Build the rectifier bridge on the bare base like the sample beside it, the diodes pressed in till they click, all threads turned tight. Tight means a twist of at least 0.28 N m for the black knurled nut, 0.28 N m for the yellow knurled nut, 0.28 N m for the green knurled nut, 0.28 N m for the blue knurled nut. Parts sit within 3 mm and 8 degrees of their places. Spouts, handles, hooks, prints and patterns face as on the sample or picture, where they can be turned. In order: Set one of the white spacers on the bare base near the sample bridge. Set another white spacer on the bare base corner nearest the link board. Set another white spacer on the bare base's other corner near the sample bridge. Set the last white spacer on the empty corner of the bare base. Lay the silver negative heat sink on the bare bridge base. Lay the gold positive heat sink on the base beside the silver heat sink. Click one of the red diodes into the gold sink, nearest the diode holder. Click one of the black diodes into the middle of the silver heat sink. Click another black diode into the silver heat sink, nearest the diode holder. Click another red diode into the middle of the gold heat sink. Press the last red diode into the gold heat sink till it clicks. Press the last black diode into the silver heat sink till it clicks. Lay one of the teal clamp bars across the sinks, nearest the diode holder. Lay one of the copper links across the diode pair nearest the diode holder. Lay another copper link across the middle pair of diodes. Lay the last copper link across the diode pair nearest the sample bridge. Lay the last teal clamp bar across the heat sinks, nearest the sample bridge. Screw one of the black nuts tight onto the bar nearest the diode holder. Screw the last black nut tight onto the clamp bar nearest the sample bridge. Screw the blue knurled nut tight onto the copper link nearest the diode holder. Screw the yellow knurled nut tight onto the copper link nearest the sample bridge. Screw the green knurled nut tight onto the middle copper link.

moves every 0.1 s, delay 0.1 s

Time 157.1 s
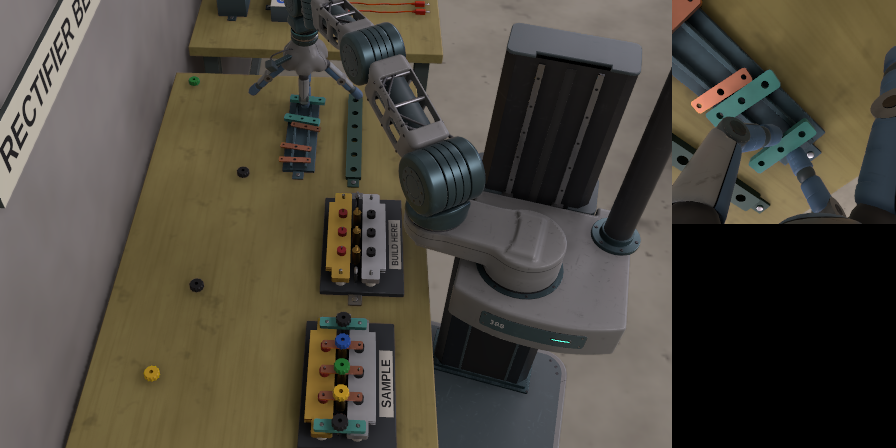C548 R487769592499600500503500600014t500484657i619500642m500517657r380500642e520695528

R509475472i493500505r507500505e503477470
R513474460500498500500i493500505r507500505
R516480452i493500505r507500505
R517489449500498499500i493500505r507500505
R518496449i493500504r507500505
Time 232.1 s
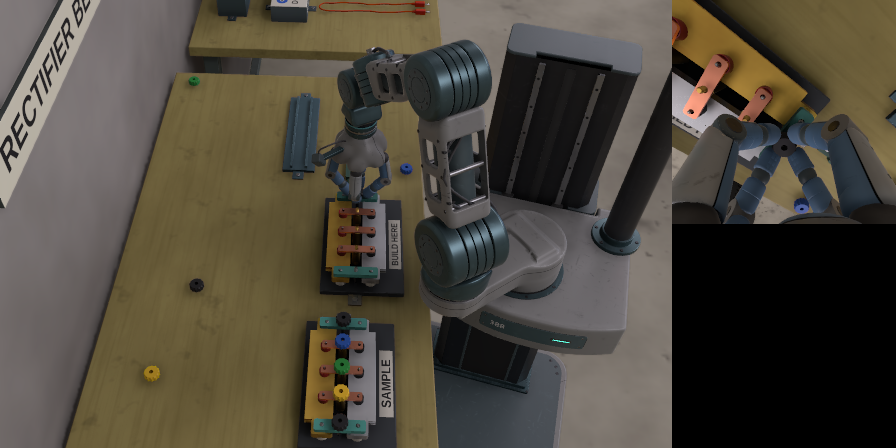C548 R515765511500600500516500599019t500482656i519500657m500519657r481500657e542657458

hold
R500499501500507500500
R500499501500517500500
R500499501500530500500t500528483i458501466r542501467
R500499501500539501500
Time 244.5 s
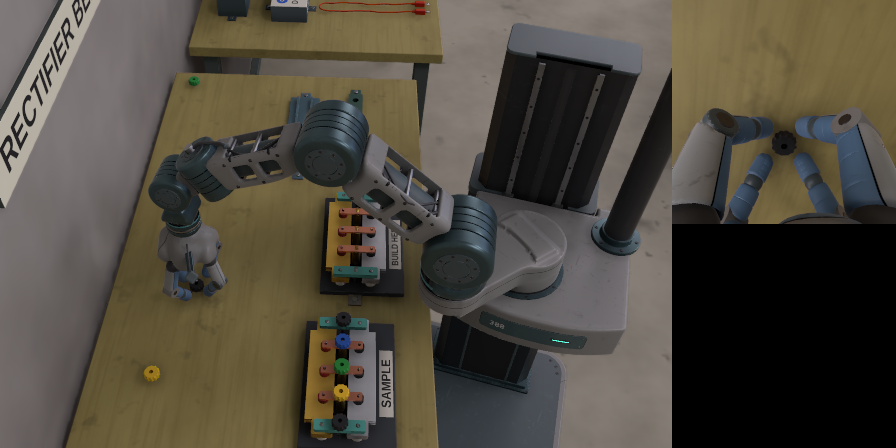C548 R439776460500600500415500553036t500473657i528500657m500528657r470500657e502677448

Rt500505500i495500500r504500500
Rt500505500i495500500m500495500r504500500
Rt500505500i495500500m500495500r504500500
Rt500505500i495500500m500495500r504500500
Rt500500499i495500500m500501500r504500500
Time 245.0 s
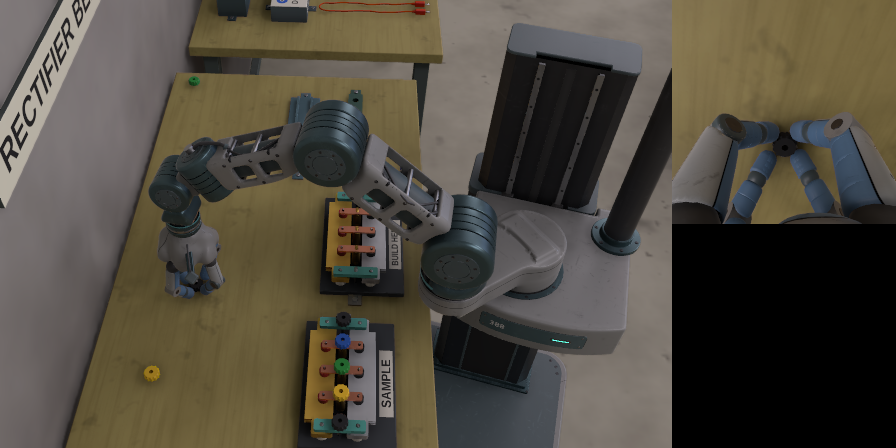C548 R439776460500600500415500553024t500480658i522500658m500523658r476500657e502677448

Rt500499500i501500500r504500501
R500499500i501500499m500500499r504500500
R500496500t500503499i494500498m500494498r503500499
R501491500500499500500t500507497i488500496m500489496r508500496
R507484500500493500500t500508496i486500494m500487495r509500494
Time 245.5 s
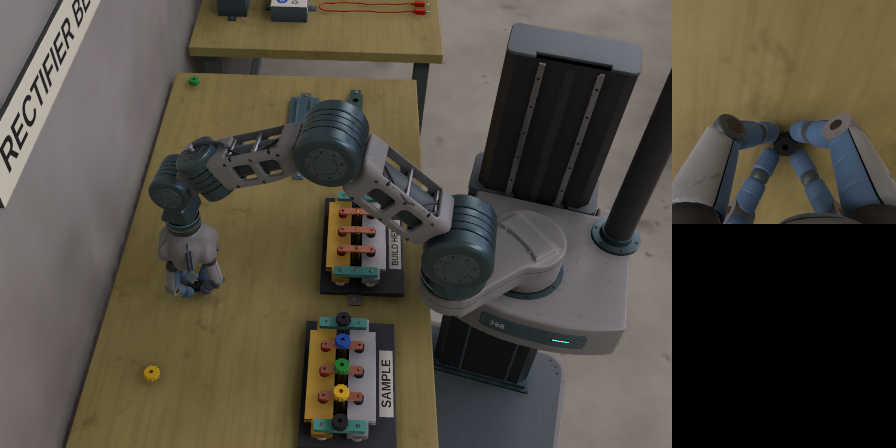C548 R439775460500600500415500553023t500480658i521500658m500523657r479500658e503677447

R514478501500485500500r510500495
R525472501500474500500t500507497i487500494r510500495
R535470501500464500500t500508497i486500493m500487494r511500495
R543474500500459499500t500509496i484500492m500485493r513500494
R546481501500457499500m500484493
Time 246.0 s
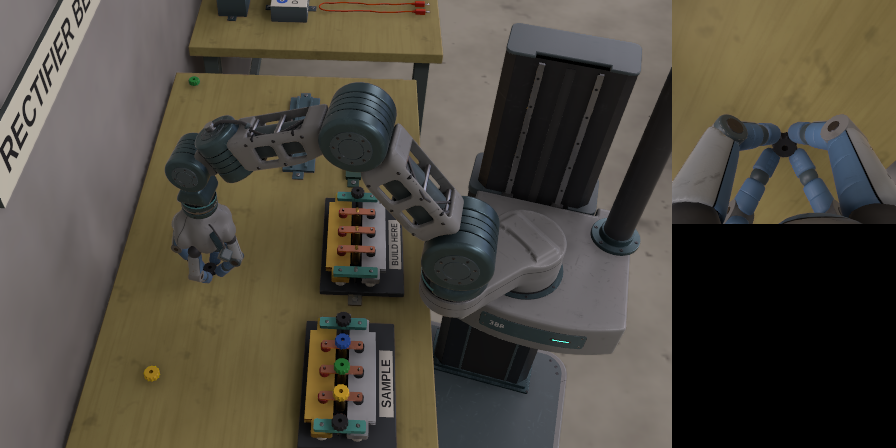C548 R452762461499600500401499510021t500482657i520500658m500522657r480500657e518664445

R547488501500456499500
R548494501500456499500i483500492
R548498501501457499500
R547500501501457499500
R547500501500456499500
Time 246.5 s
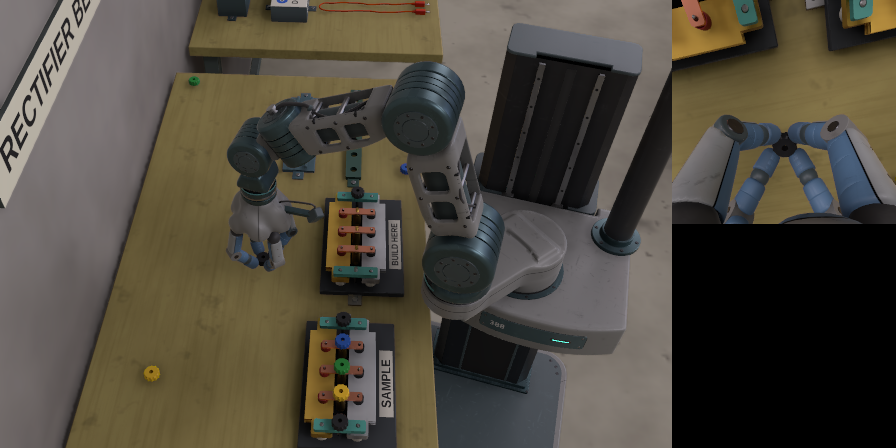C548 R477757461499600500424499435021t500482657i519500658m500521657r480500657e538655441

R548500501500456499500
R547500501501457499500
R547502501501457499500e533498482
R544504501500457499500e526499478
R540505501500460499500m499484492e520500478
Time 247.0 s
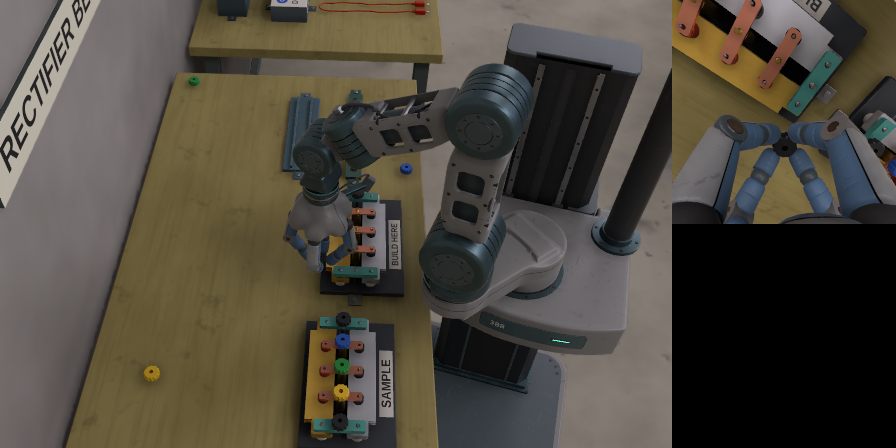C548 R502758462499600500495500400021t500482657i519500658m500521657r480500657e557653433

R530507501501469499500e513500485
R519507501501480499500e506500492
R509505501500490499500i483500491m499484492
Rm499484492
R500500500t500506498i488500494m498489495r508500497
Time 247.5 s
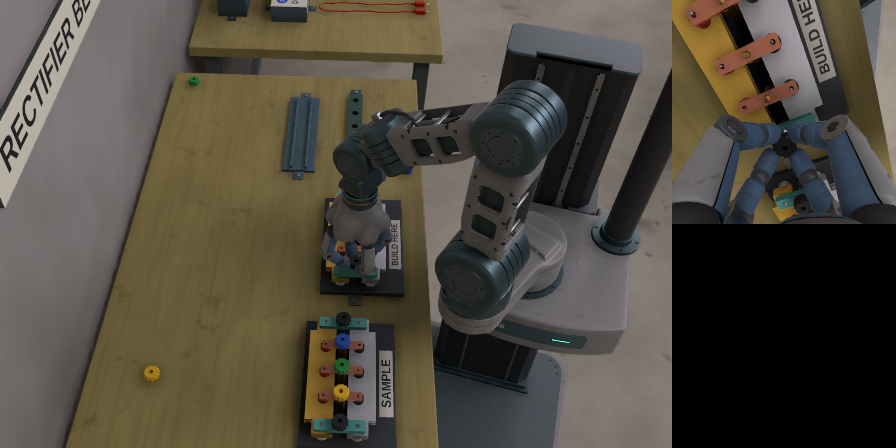C548 R514761462500600500536500407021t500482657i519500658m500521657r480500657e561653428

Rm498489495
Rm498489495
R499502501t500506497m498489495
R499503502m498489495
R499503501m498489495
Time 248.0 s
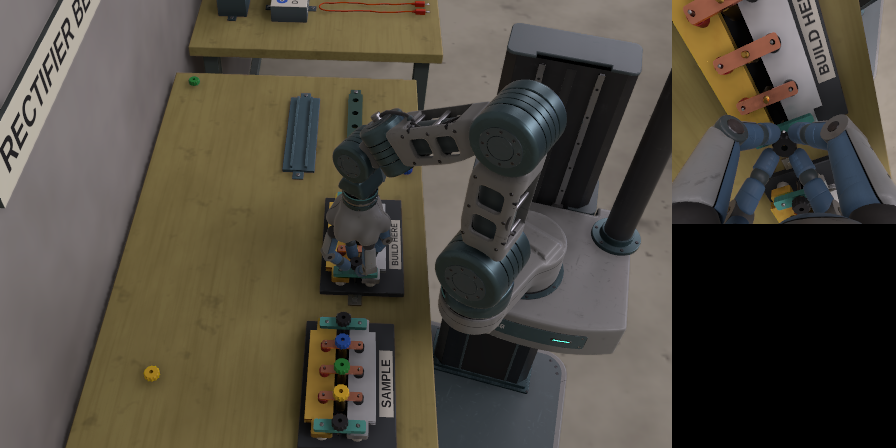C548 R514761462500600500535500407021t500481657i519500658m500521657r479500657e560653429

R500503500m498488495
R500504500m498488495
R500504500m498488495
R500504500m498488494
R500504500m498488494
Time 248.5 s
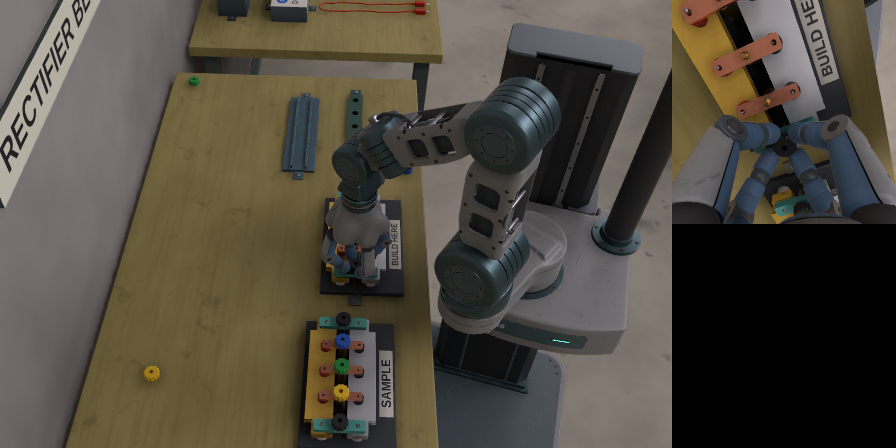C548 R514763463500600500535500406021t500481657i520500658m500522657r479500657e559653430

Rm498488494
Ri487500494m498487494r509500496
Rt499507496i485500492m497486493r510500495
Rt499508496i483500491m497484492r512500494
R500501500500502500500t499509496m497484492
R500501500501511500500m497484492
R499501500501523500500m497484492
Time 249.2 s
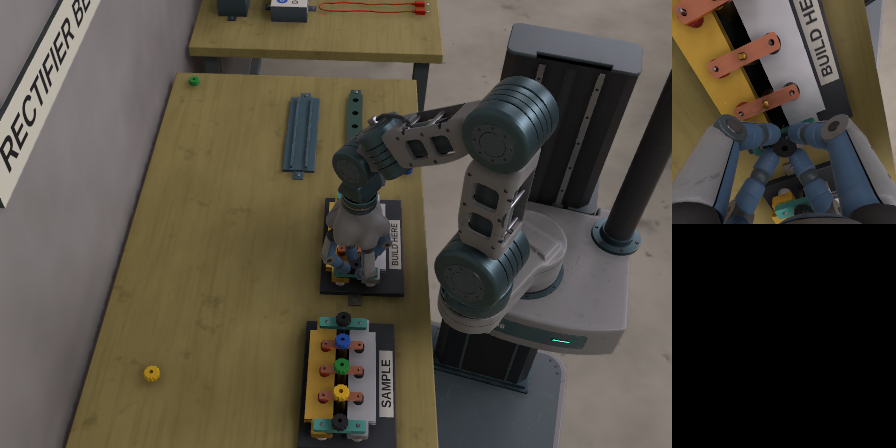C548 R514764463500600500529500404021t500482657i519500657m500521657r480500657e558653430

R499501500500538500500m497484492
R499501500500550500500m497484492
R499501500500556500500m497484492
R499501500500558500500m497484492
R499501501500558500500t499509496m497484492
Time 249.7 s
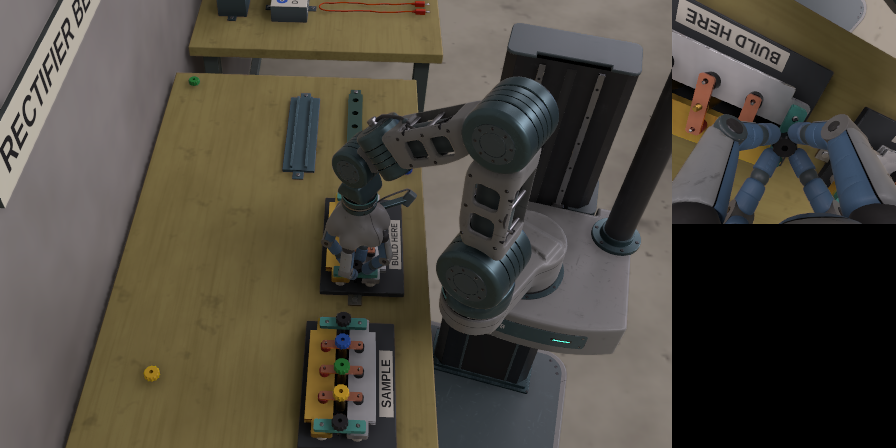C548 R514764463501600500444500417021t500482657i519500657m500521657r480500657e558653430

R499501501500557500500t499509496m497484492
R498501501500557500500t499509496m497484492
R498501501500557500500t499509496m497484492
R498501501500558500500t499509496m497484492
R498501502501558500500t499509496m497484492
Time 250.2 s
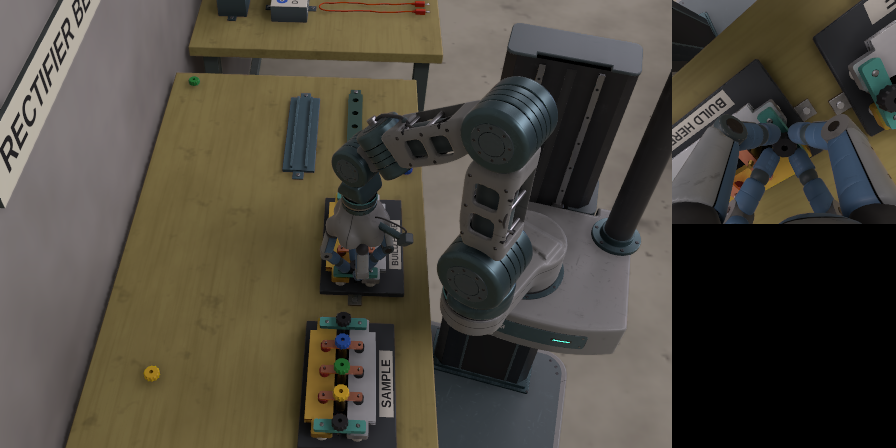C548 R514764462501600499400501508021t500481657i519500657m500521657r480500657e558653430

R498501502501557500500t499509496m497484492
R499501502500557501500t499509496m497484493
R499501502500558501500t499509496m497485493
R499501502500558500500t499509496m497485492
R499501502500558500500t499509496m497484492
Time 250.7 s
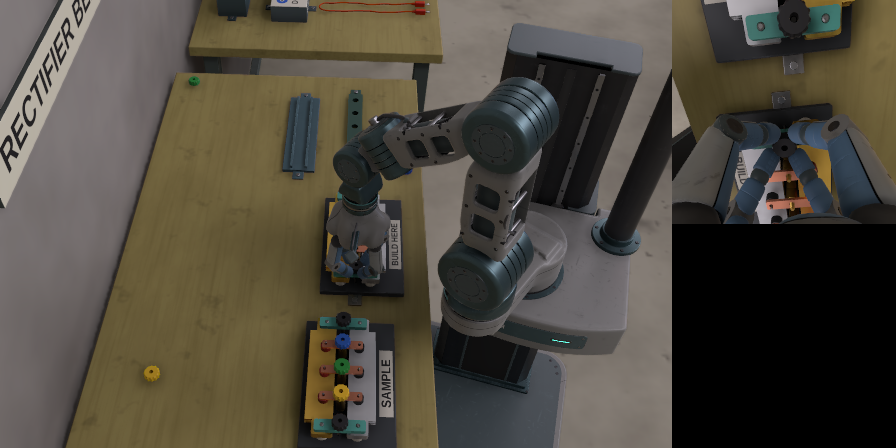C548 R514764462500600499458501591021t500481657i519500657m500521657r480500657e558653430

R499500503500558500500t499509496m497484492
R500500502500557500500t499509496m497485493
R500501502501557500500t499509496m497485493r512499495
R500501502501558500500t499509496m497485493r512499495
R500500502500558500500t499509496i483499492m496485493r512499495
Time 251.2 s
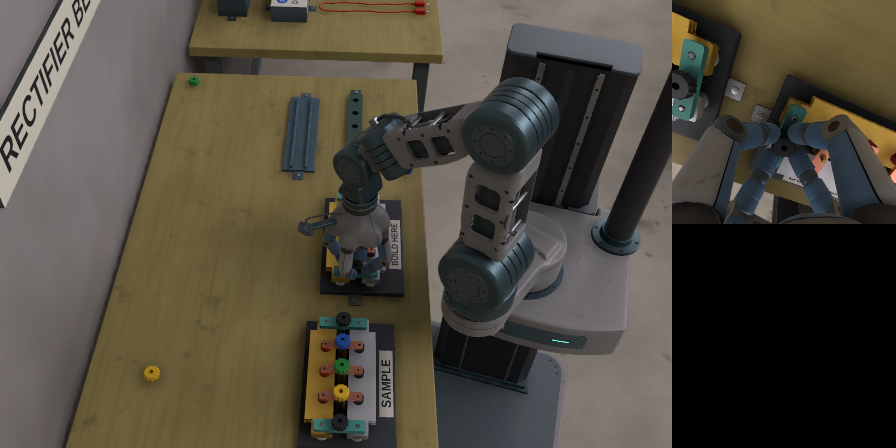C548 R513764462499600500559501581021t500481657i519500657m500521657r479500657e559653430

R500500502500558500500t499509496i483499492m496485493r513499494
R501501502500558500500t499509496i484499492m496485493r513499494
R501500501500557500500t499509496i484499492m496485493r513499494
R501500501500555499500t499509496i484499492m496485493r513499494
R500501501500545499500t499509496i484499492m496484493r513499494
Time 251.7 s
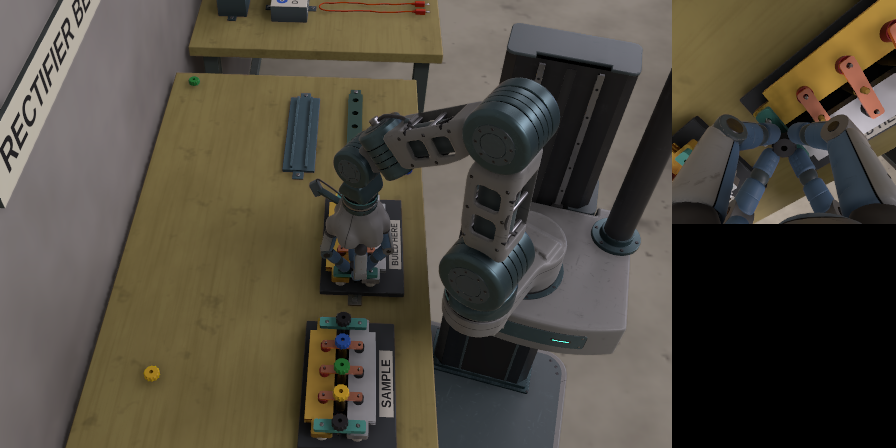C548 R513764463500600500599500490021t500481657i519500657m500521657r479500657e559653430

R500500501500532500500t499509496i484499492m496484493r513499494
R501500501500518500500t499509496i484499492m496484492r513499494
Rt499509496i484499492m496484492r513499494
Rt499509496i484499492m496484492r513499494
Rt499509496i484499492m496484492r513499494
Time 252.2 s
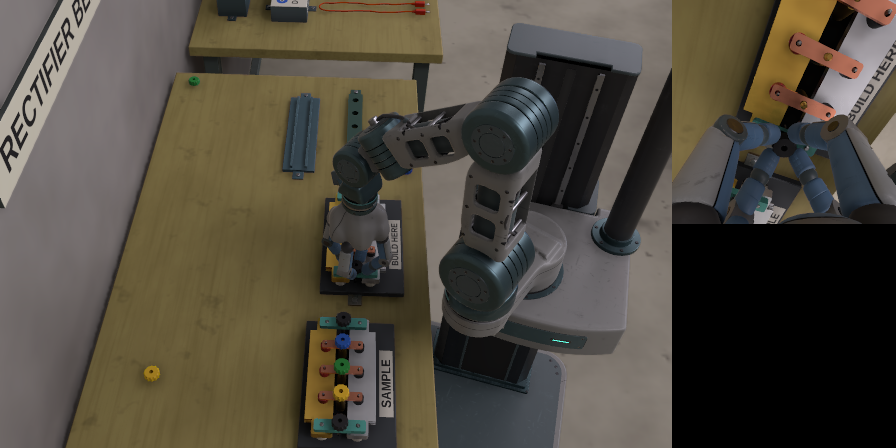C548 R513764463500600500592500460021t500481657i519500657m500521657r479500657e558653430

Rt499507497i488499494m497488494r510499495
R500500500t500502499i496500498m499496498r503500499
R500499500500499500500t500499500i501500500m500501500r499500500
R500497500500492500500t500497500i503500500m500503500r497500500
R500495500500482500500t500495500i505500500m500505500r495500500
R500496500500468500500
R501498500500455500500t500496500i504500500m500501500r498500500
R500499500500447500500
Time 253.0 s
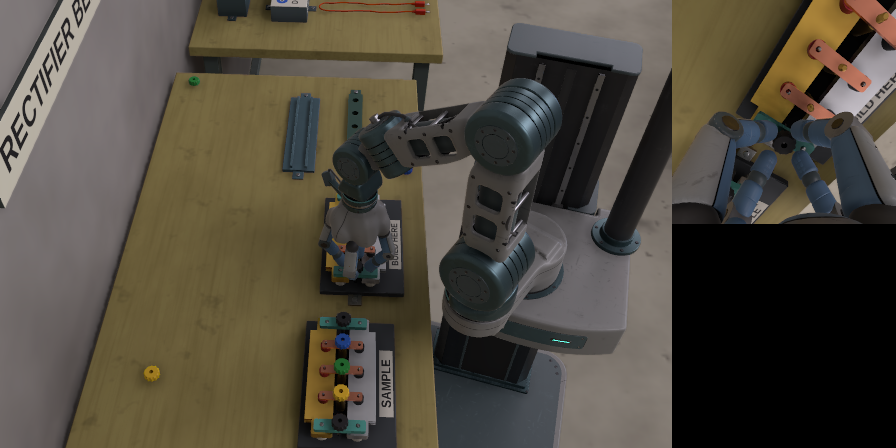C548 R514763463500600500600500495032t500476657i525500658m500527657r474500657e559653429

R500499500500444500500
R500500500500443501500t500499500
R500500500500442501500
R500500500500442500500m500501500
R500500500500442500500
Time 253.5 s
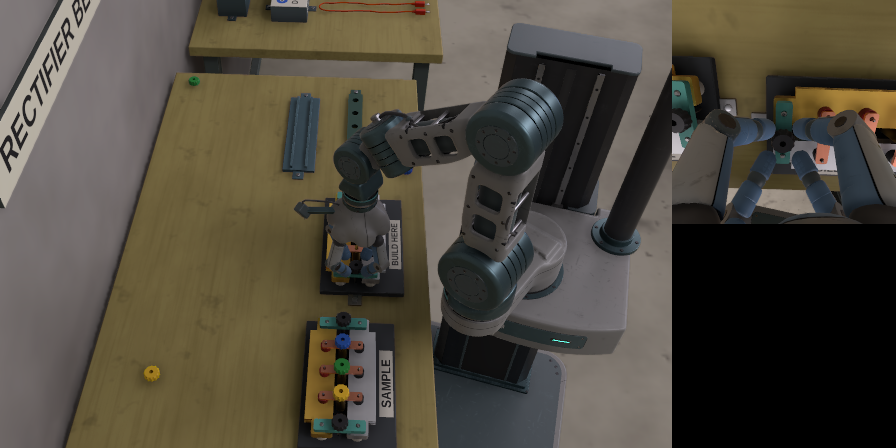C548 R514762463499600499553501585033t500474657i526500658m500526657r474500657e560653429

R500500500500442500500
R500500500500442500500
R500500500500442500500e502502501
R500500500500442500500
R500500501500442500500
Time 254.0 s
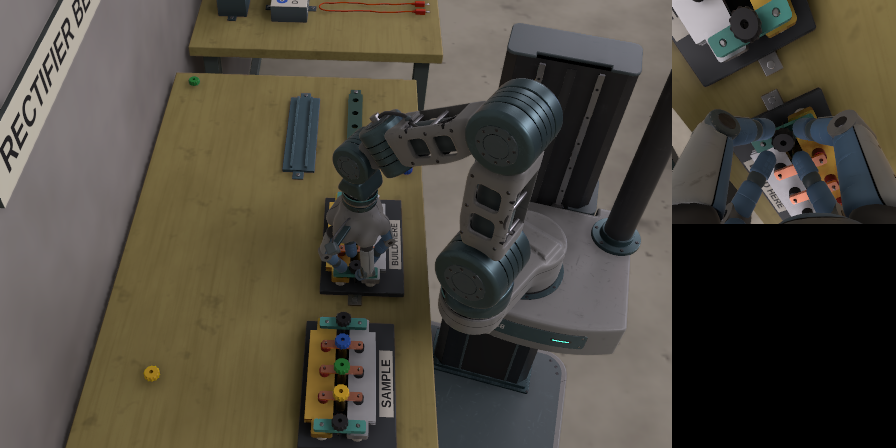C548 R514762463500600499450501587034t500474657i526500658m500527657r474500657e560653429

R500500499500442500500
R500500500500442500500
R500500501500442500500
R500500500500442500500
R500500499500442500500
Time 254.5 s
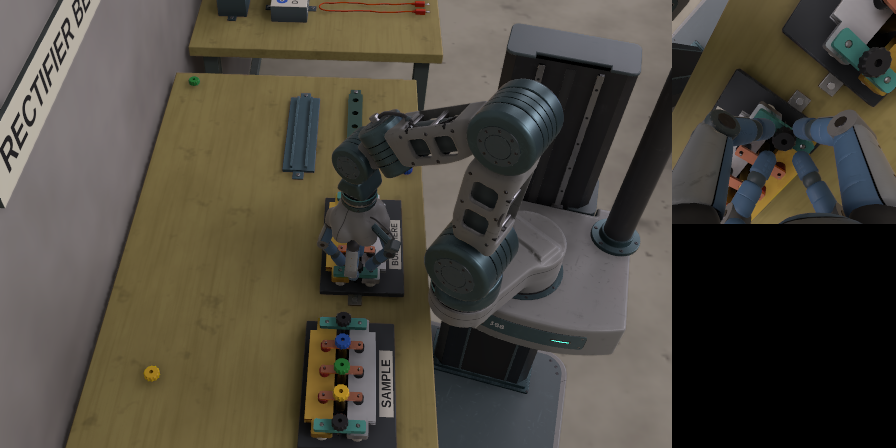C548 R514762463500600499400500496034t500474657i526500658m500527657r474500657e560653430

R500500500500442500500
R500500500500442500500
R500500500500442500500
R500500499500442500500
R500500500500442500500
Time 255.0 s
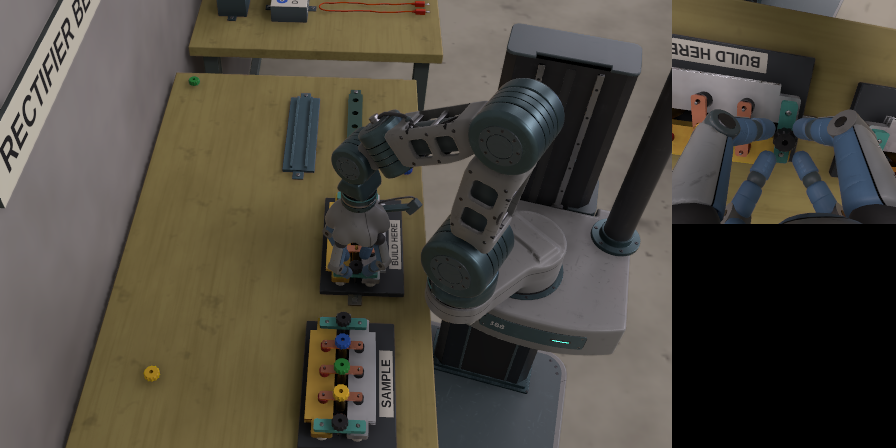C548 R513762463501600500457500410034t500474657i526500658m500527657r474500657e561654430

R501500500500442500500e496497495
R501501500500445501500e498500496
R502502499501450501500e500500499
R499502502501462500500e500501500
R500502499500476500500e498500501
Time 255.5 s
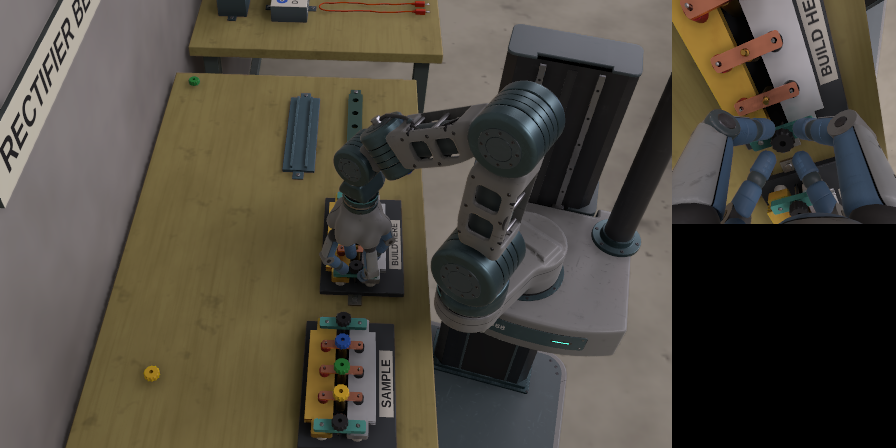C548 R514763463500600500552500415034t500474657i526500658m500527657r474500657e560653429

R500501499500488500500e500501500
Re500500500
Re500500500
Re500500500
hold
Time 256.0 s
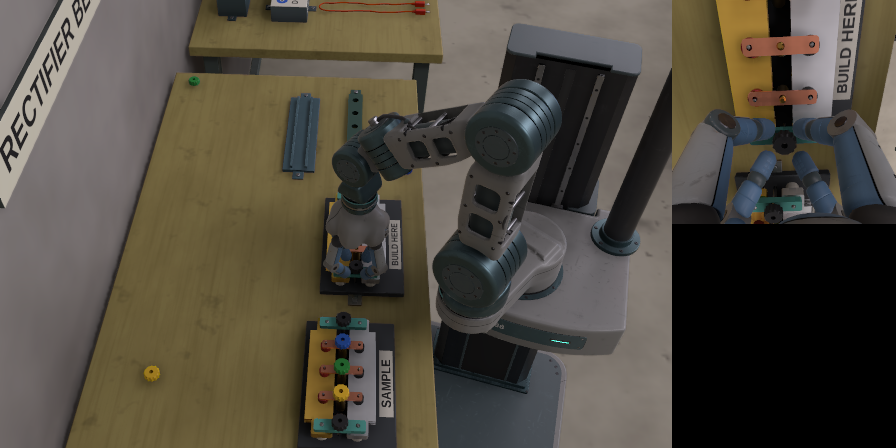C548 R514763462500600500565500424034t500474657i526500658m500527657r474500657e559653429

hold
Rt500504500i495500500m500495500r504500500
R501501500
Rt500504500i495500500r504500500
R500501500t500504500i495500500m500495500r505500500
Rt500504500i495500500m500495500
R500500500500502500500t500499500i499500500m500499500r501500500
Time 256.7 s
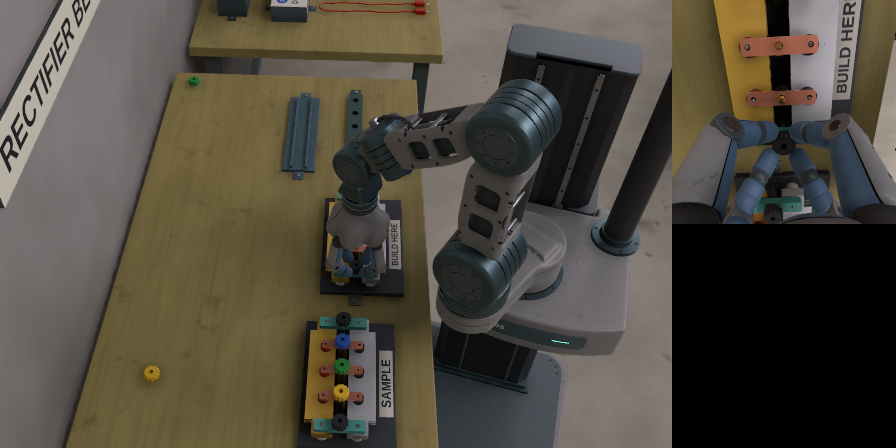C548 R514764462500600500565500424023t500479658i521500658m500521658r479500658e559653429

R500500500500511500500t500503498i493500496m500494497r506500497
R500501500500522500500t500507496i488500493m500489494r512500494
R499501500500537500500t500510495i484500491m500485492r516500492
R500500500500550500500t500509496i485500493
R500500500500555500500i485500493r514500493
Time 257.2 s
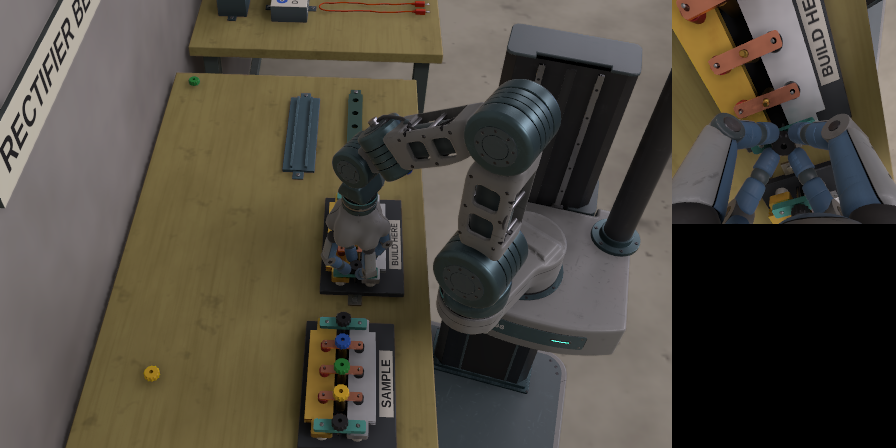C548 R514764462500600500518500402021t500480656i519500657m500520657r480500657e559653429

R500500500500556500500
R500500500500556500500
R500500501500556500500
R500500501500556499500
R500500501500556499500
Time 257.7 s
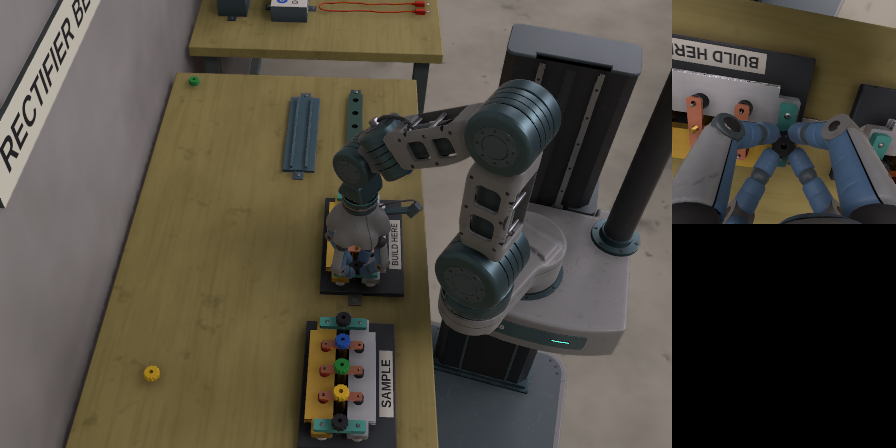C548 R514764462501600500424500435021t500480656i520500657m500520657r480500657e559653429

R500500500500556500500
R500500500500556500500
R500500501500556500500
R500500501500556500500
R500500500500556500500
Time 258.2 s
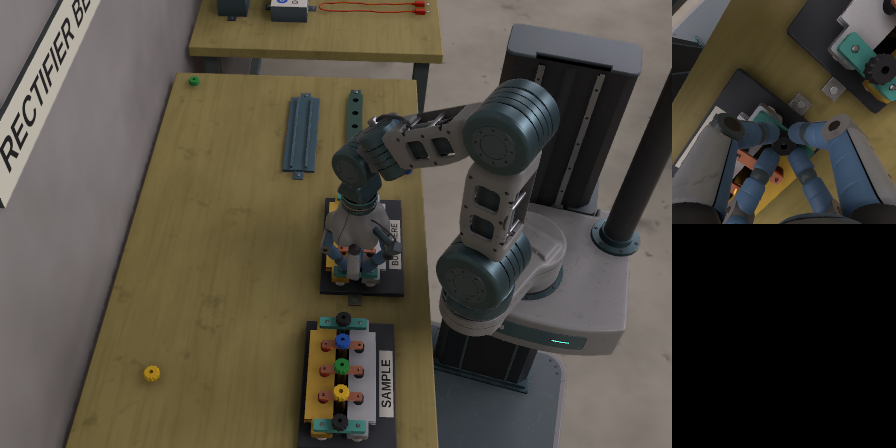C548 R514764462500600500406501534021t500480656i520500657m500520657r480500657e559653429

R500500500500556500500
R500500500500556500500
R500500500500556500500
R500500500499556500500
R500500500500556500500
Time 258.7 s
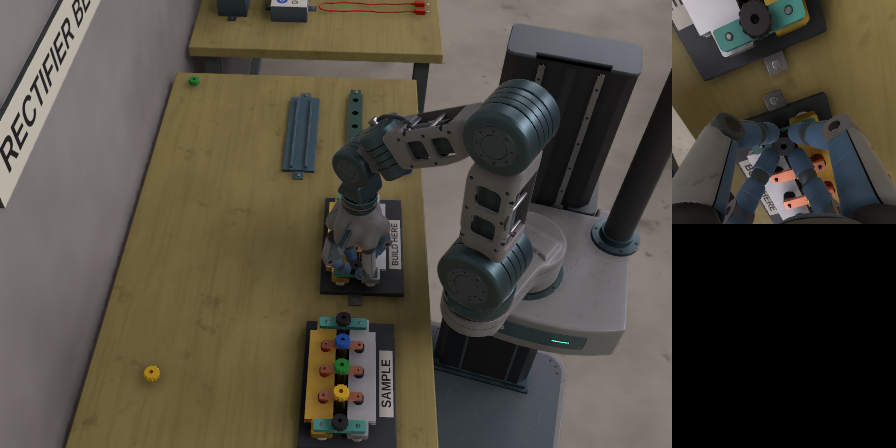C548 R514764462500600499482501598021t500480656i519500657m500520657r480500657e559653429

R500500500500556500500
R500500500500556500500
R500500500500556500500
R500500500500556500500
R500500500500556500500
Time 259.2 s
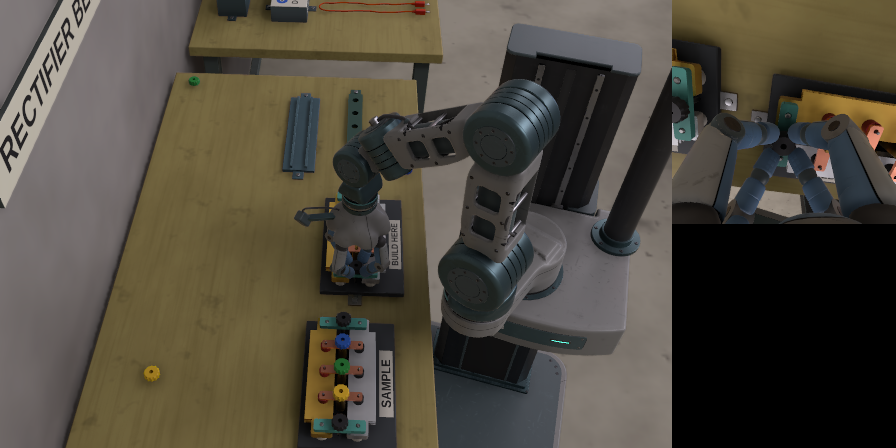C548 R514764462500600499576501565021t500480656i519500657m500520657r480500657e559653429

R500500500500555500500
R500500500500555500500
R500500500500554500500
R500500500500544500500
R500500500500531500500
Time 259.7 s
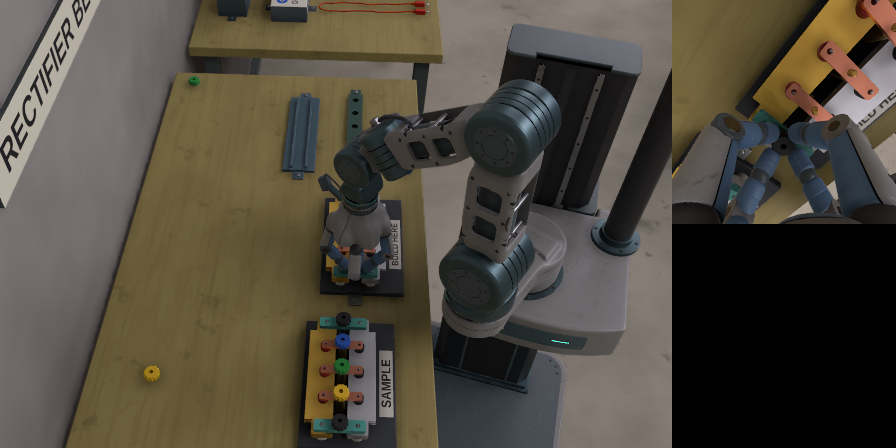C548 R514764462500600500597500474021t500480656i519500657m500520657r480500657e559653429

R500500500500516500500
R500500500500505500500
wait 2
R500499500t500504499i492500497m500493497r508500497
R500498500500499500500t500501500i499500500m500501500r499500500
R500497500500492500500t500498500i502500500m500502500r498500500
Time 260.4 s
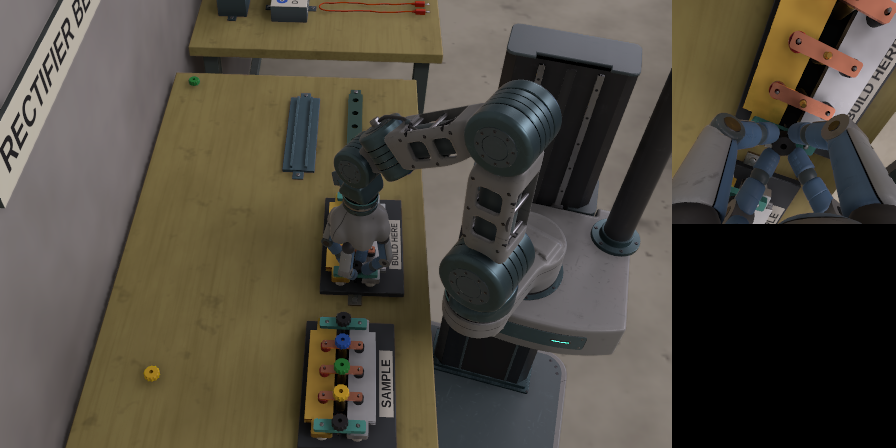C548 R514764462500600500592500461022t500479657i520500657m500520657r479500657e559653429

R500496500500483500500t500496500i504500500m500504500r496500500
R500496500500469500500t500497499i503500499
R500497500500455500500i504500500
R500499500500447500500t500499500i503500500m500502500r498500500
R500500500500444500500t500499501m500502500
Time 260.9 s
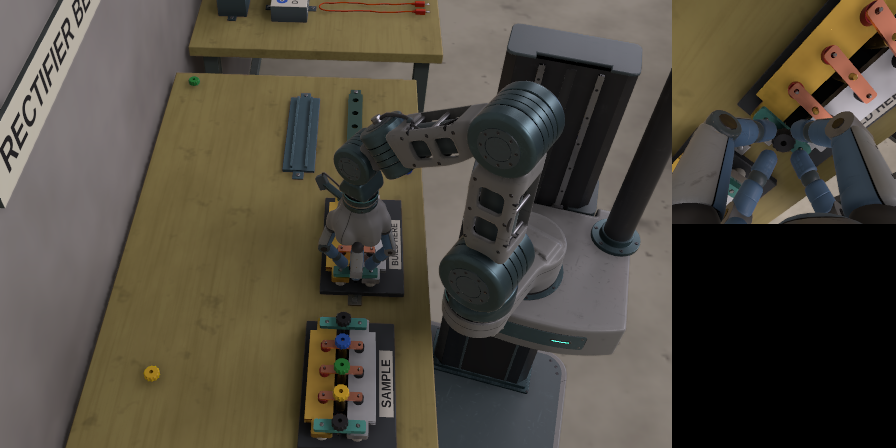C548 R514762462500600500599500515030t500476656i525500657m500524657r475500657e560653428

R500500500500442500500t500498501
R500500500500442500500
R500500500500442500500
R500500500500442500500
R500500500500442500500
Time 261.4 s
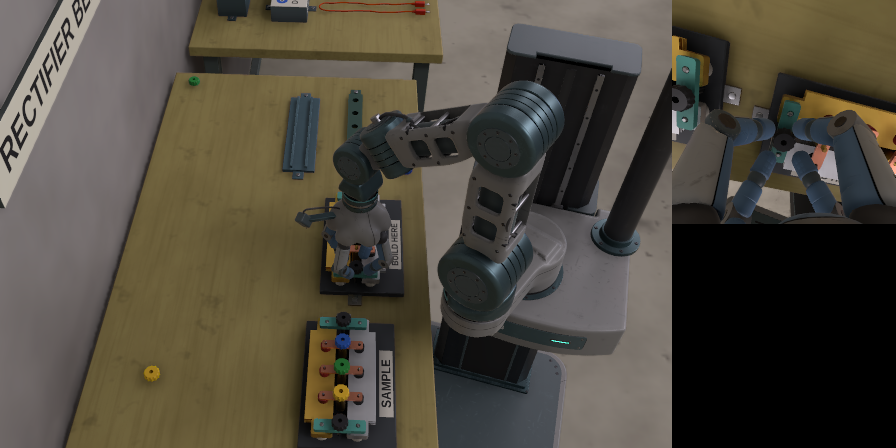C548 R514762462500600500534500594033t500474657i526500657m500526657r474500657e560653429

R500500500500442500500
R500500500500442500500
R500500500499442500500e502502502
R500500500499442500500
R499500501500442500500
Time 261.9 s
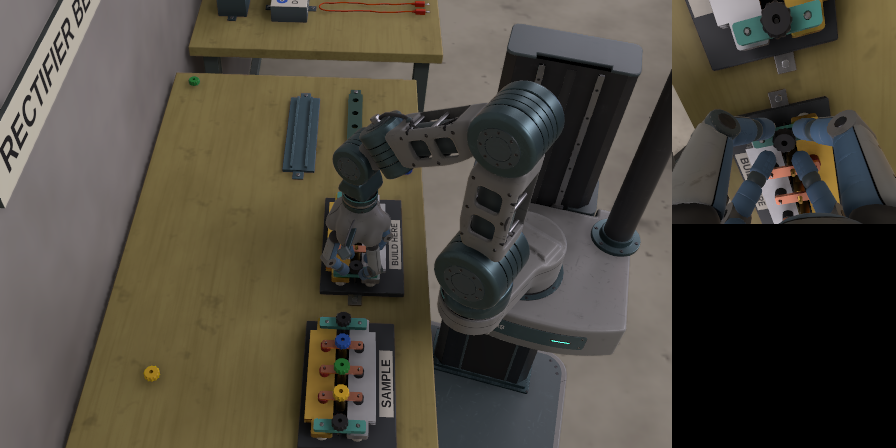C548 R514762462500600499433501574033t500474657i526500657m500526657r474500657e561654429

R500500499500442500500
R501500499500442500500
R500500501500442500500
R500500500500442500500
R500500500500442500500
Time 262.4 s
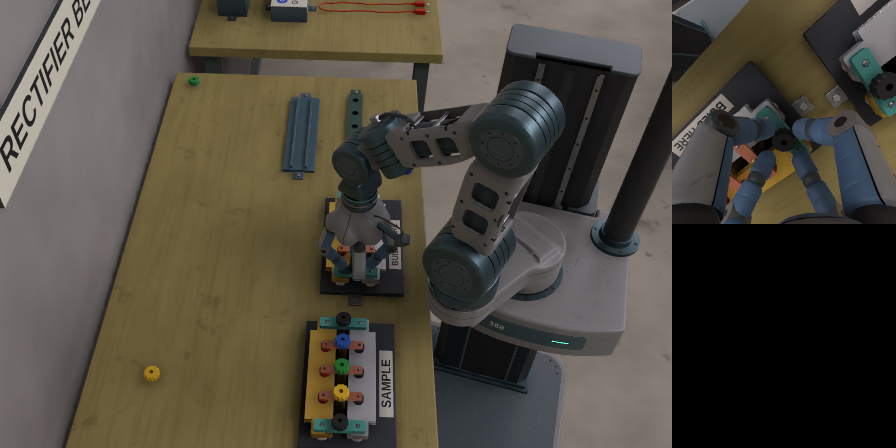C548 R514762462501600500403500474033t500474657i526500657m500526657r474500657e561654430

R500500500500442500500
R500500500500442500500
R500500500500442500500
R500500500500442500500
R500500500500443501500
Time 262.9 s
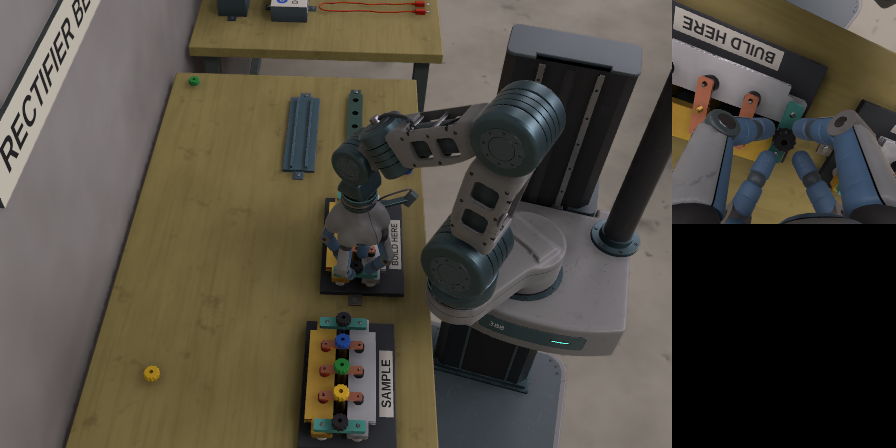C548 R514762462501600500478500403033t500474657i526500657m500526657r474500657e561654430

R501501500500445501500e495497495
R501502500500449500500
R502503499501461500500e501503501
R499502501501476500500e500501499
R499502502500488500500
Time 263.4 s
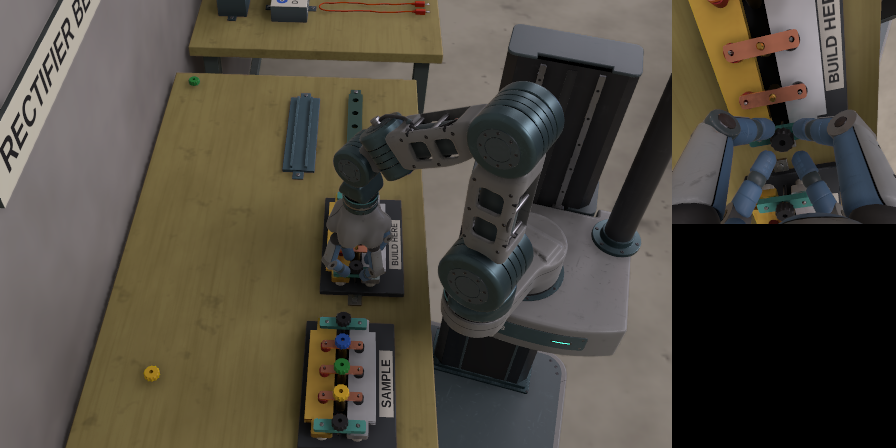C548 R514763462500600500560500420034t500474657i526500657m500526657r474500657e560654429

hold
hold
hold
R500500499t500505500i495500500m500496500r505500500
R500501499
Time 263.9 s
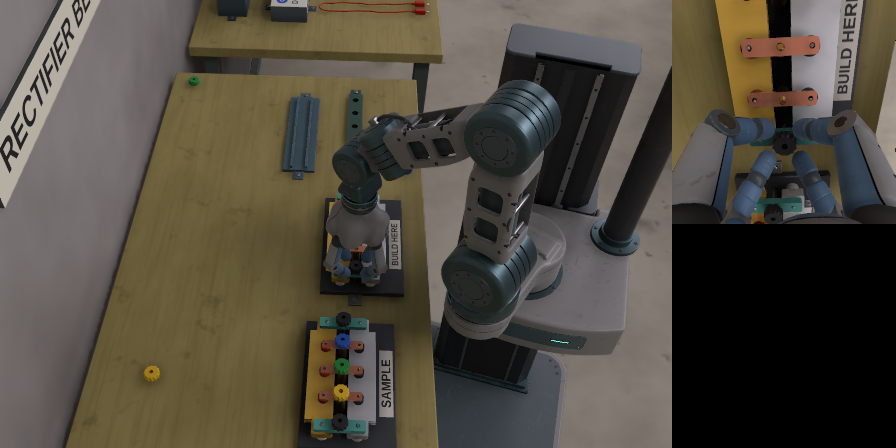C548 R514764462500600500565500424033t500474657i526500657m500526657r474500657e559654429

Rt500505500i495500500m500496500r505500500
Rt500505500i495500500m500496500r505500500
R500500500t500505500i499500500m500496500r505500500
R500500500500502500500t500501500i498500500m500499500r501500500
R500500500500511500500t500504497i492500496m500494497r507500496
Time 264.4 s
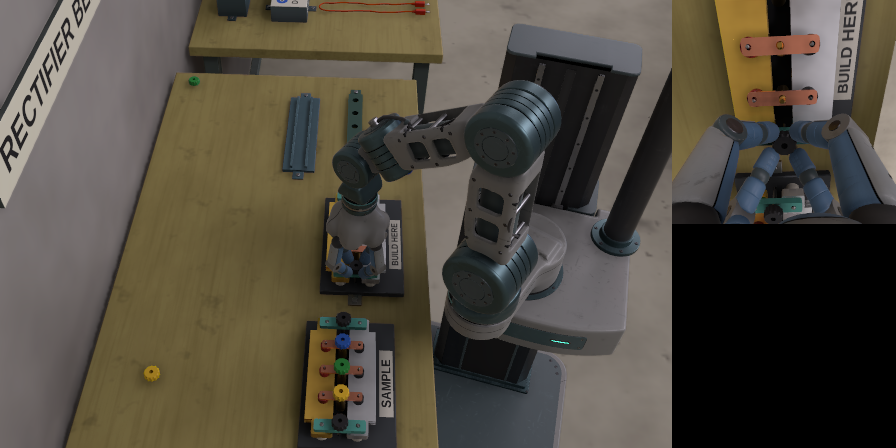C548 R514764462500600500564500424023t500480658i522500658m500522658r479500659e559654429

R500501500500523500500t500508495i486500493m500488494r513500493
R500501500500538500500t500511494i483500491m500485492r516500491
R500500500500549500500i484500492r515500492
R500500500500554500500t500509496
R500500500500556500500
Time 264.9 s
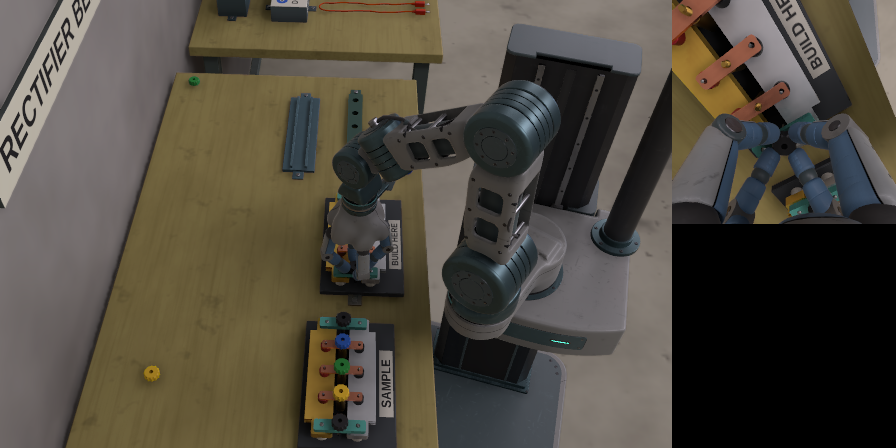C548 R514764462500600500497500400021t500480657i520500657m500520657r480500657e559654429

R500500500500556500500
R500500500500556500500
R500500500500556499500
R500500500500556499500
R500500500500556500500
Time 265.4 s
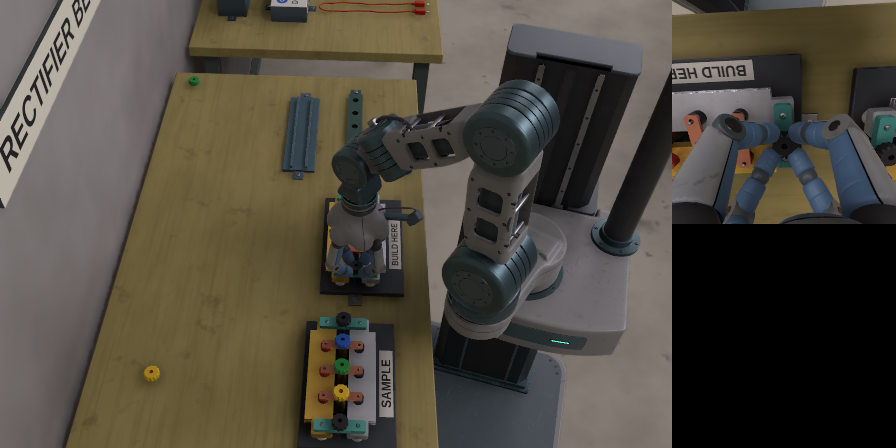C548 R514764462501600500412501452021t500480657i520500657m500520657r480500657e559654429

R500500500500556500500
R499500500500556500500
R499500500500556500500
R500500500500556501500
R500500500500556500500
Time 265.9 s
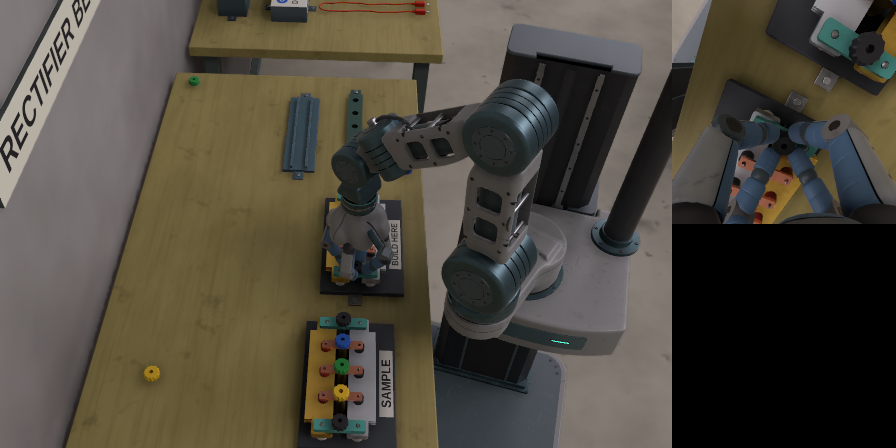C548 R514764462500600499415501552021t500480657i520500657m500520657r480500657e559654429

R499500500500556500500
R499500500500556500500
R500500500500556500500
R500500500500556500500
R499500500500556500500
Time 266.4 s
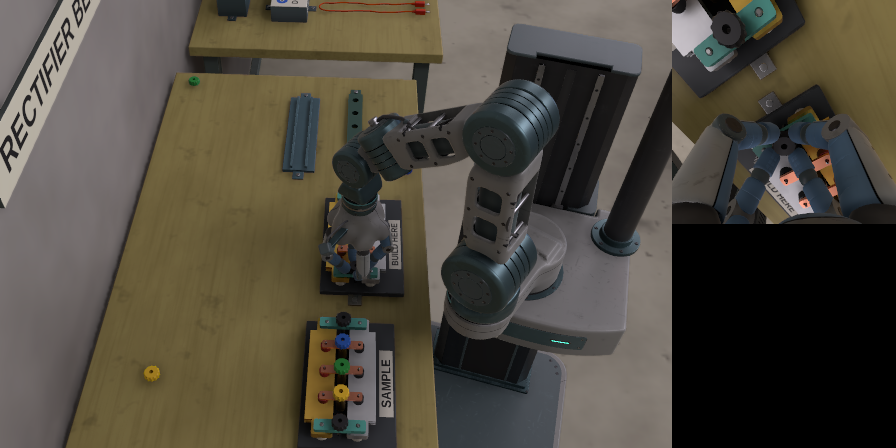C548 R514764462500600499503501600021t500480657i520500657m500520657r480500657e559654429

R500500500500556500500
R500500500500556500500
R500500500500556500500
R500500500500556500500
R500500500500556500500
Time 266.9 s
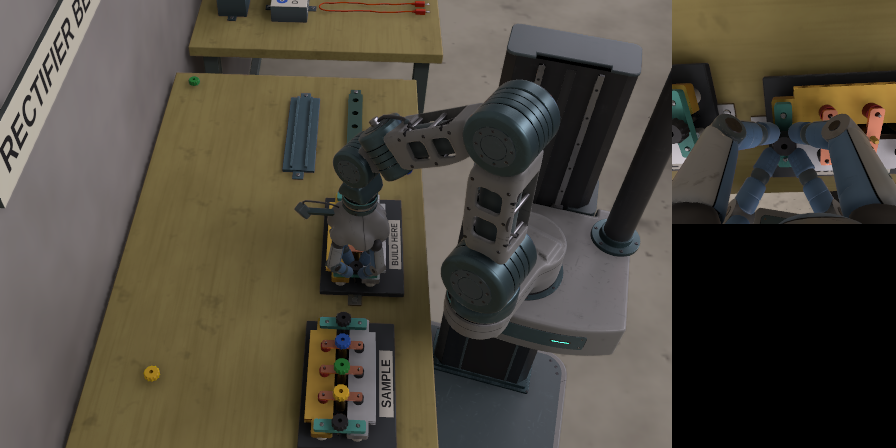C548 R514764462500600499588501548021t500480657i520500657m500520657r480500657e559654429

R500500500500556500500
R500500500500554500500
R500500500500543499500
R500500500500530499500
R500500500500516500500
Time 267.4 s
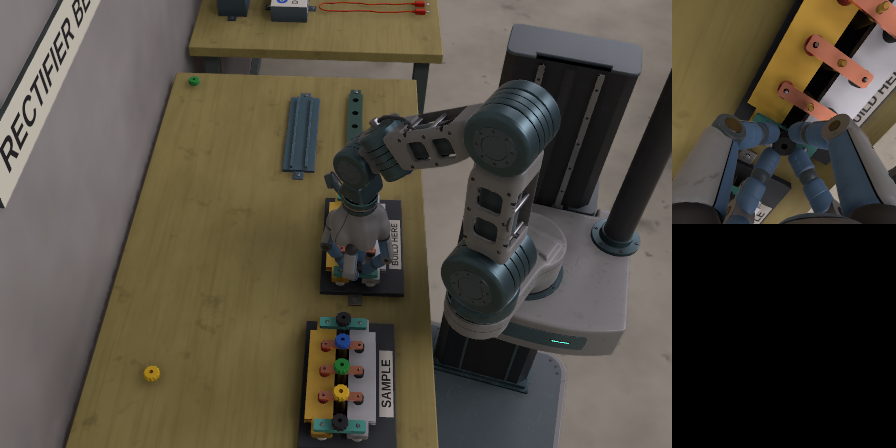C548 R514764462500600500594500465021t500480657i520500657m500520657r480500657e559654429

hold
R500500500500501500500
hold
hold
R500499500t500507497i488500495m500490496r511500495
R500498500500499500500t500502499i496500498m500497498r504500498
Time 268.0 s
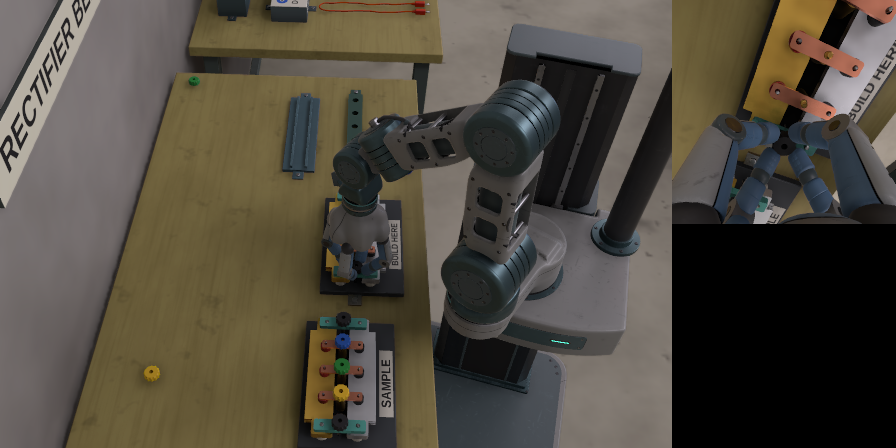C548 R514764462500600500592500460021t500480657i520500657m500520657r480500657e559654429

R500497500500492500500t500499500i501500500m500501500r499500500
R500495500500482500500t500497500i503500500m500503500r497500500
R500495500500468500500t500496500i504500500m500504500r496500500
R500496500500456500500
R500499500500448500500t500497500i503500500m500502500r497500500
